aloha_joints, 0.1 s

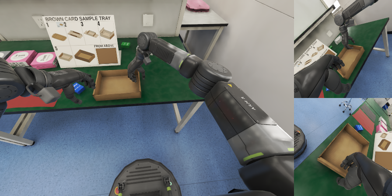R joints 89 5 -77 45 91 -78 -53, 617 -14 62, 0 -27 -96, 1 96 -27, 34, tips 15 22 125, 21 71 125, 4 71 125, -13 71 122, -28 74 109. L joints 53 53 -23 135 65 -91 29, 428 197 192, 9 -5 -100, -88 47 -10, 59, tips 15 -10 124, 21 -84 125, 4 -84 125, -13 -84 121, -28 -87 109. Torso joints 187. Base. Head -6 46. Camera 151 -6 529, 57 -7 -82, -10 -99 2
[0.921, 0.922, -0.393, 2.364, 1.128, -1.592, 0.512, 0.61, 0.015, -0.010, 0.124, 0.021, -0.084, 0.125, 0.004, -0.084, 0.125, -0.013, -0.084, 0.121, -0.028, -0.087, 0.109, 1.556, 0.094, -1.339, 0.782, 1.591, -1.364, -0.928, 0.35, 0.015, 0.022, 0.125, 0.021, 0.071, 0.125, 0.004, 0.071, 0.125, -0.013, 0.071, 0.122, -0.028, 0.074, 0.109, 0.187, 0.000, 0.000, 0.000, -0.101, 0.800]

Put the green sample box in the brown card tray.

[0.921, 0.922, -0.393, 2.364, 1.128, -1.592, 0.512, 0.61, 0.015, -0.010, 0.124, 0.021, -0.084, 0.125, 0.004, -0.084, 0.125, -0.012, -0.084, 0.121, -0.028, -0.086, 0.109, 1.595, 0.106, -1.317, 0.817, 1.597, -1.410, -0.894, 0.38, 0.015, 0.021, 0.125, 0.021, 0.072, 0.125, 0.004, 0.072, 0.125, -0.012, 0.073, 0.122, -0.028, 0.076, 0.109, 0.187, 0.000, 0.000, 0.000, -0.104, 0.800]
